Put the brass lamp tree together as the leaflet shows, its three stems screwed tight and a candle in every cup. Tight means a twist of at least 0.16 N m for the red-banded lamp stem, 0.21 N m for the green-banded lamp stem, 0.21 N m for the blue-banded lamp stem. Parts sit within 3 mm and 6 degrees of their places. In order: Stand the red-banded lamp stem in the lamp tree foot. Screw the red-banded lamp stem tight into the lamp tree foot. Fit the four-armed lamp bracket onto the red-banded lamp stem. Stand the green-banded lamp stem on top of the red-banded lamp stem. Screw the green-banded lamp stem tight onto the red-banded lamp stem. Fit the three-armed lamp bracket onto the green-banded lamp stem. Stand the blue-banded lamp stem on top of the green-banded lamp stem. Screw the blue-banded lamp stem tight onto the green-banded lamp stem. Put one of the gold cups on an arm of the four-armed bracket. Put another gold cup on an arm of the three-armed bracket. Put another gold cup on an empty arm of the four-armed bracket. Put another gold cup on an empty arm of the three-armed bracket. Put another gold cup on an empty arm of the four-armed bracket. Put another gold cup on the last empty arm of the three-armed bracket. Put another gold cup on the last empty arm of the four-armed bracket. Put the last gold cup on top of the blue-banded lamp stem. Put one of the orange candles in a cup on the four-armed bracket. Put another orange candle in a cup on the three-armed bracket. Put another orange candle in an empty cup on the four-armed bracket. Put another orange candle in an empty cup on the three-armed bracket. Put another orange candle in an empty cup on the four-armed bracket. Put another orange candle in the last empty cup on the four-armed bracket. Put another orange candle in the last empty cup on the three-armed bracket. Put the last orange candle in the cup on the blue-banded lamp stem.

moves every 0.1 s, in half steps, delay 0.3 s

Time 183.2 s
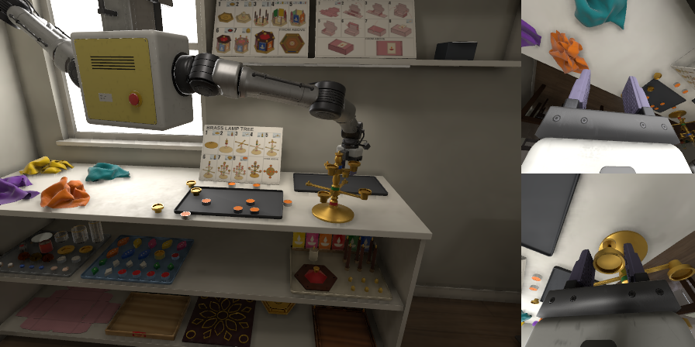C520 R593605546500600500566500425047e552523485 L315547602500600500595500532052e275453549

R500512500
R499512502
R500510500
hold
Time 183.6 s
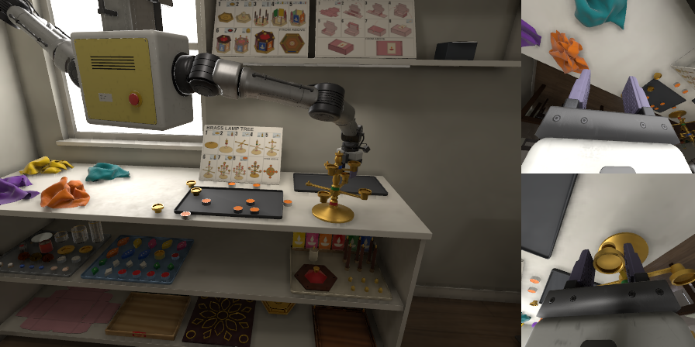C520 R594608546500600500566500425047e552524486 L315547602500600500595500532052e275453549

hold
R500502500500502500515
hold
hold
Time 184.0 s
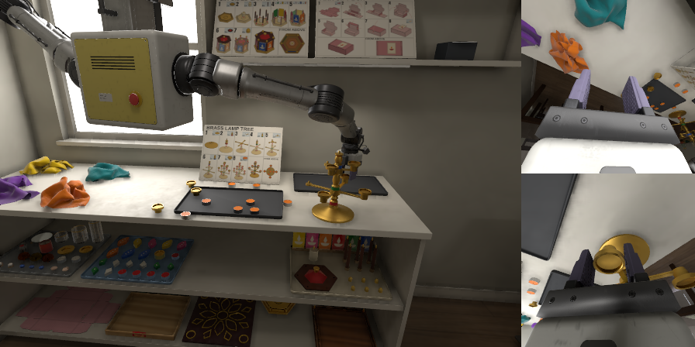C520 R594609546500600500566500425047e552525486 L315547602500600500595500532052e275453549

hold
hold
hold
R498496499
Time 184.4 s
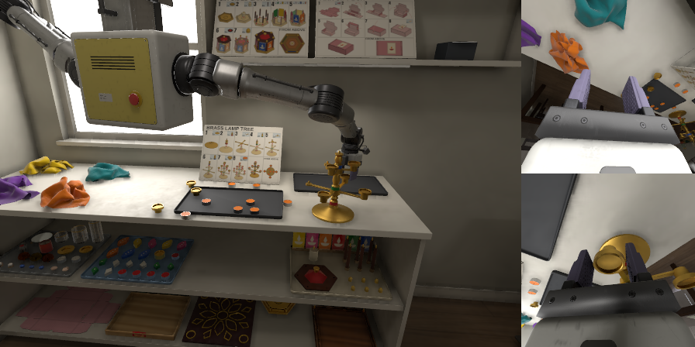C520 R594609546500600500565500424061e552525487 L315547602500600500595500532052e275453549

R495478503e504482495
R485460508
R456456525
R422466539
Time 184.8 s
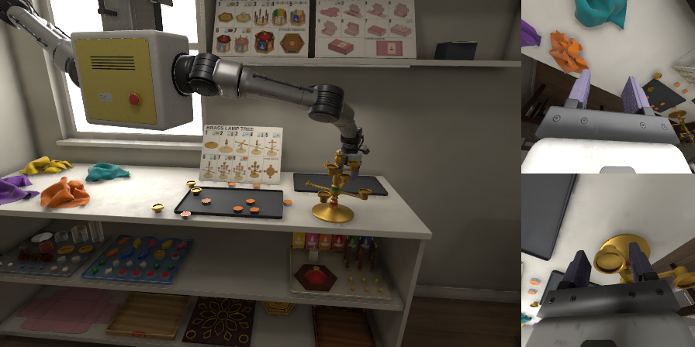C520 R593607546500600500565500424062e552524486 L315547602500600500595500532052e275453549

R397480550
R387490549
R380502542500504500500
R377508533499510502500
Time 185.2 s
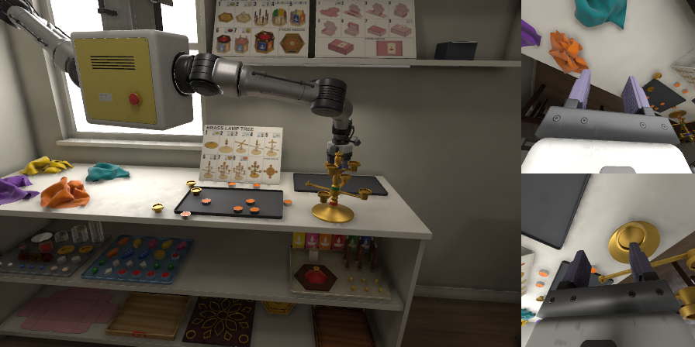C520 R575600555500600500565500424062e553520483 L315547602500600500595500532052e275453549

R374516519499516502500
R374518504500522500500e499508510
R374520492500524500500e498510512
R375520488499526502500e497514514
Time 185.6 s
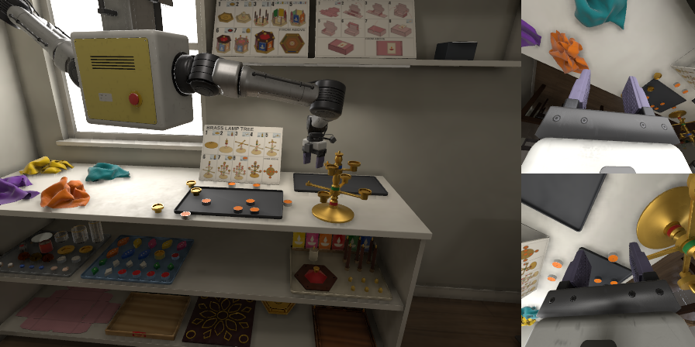C520 R553601560500600500560500420062e552522486 L315547602500600500595500532052e275453549

R374520486499530502500e494526517
R376518486500532500500e492532525
R375516490500532500500e488538536
R373512496499532502500
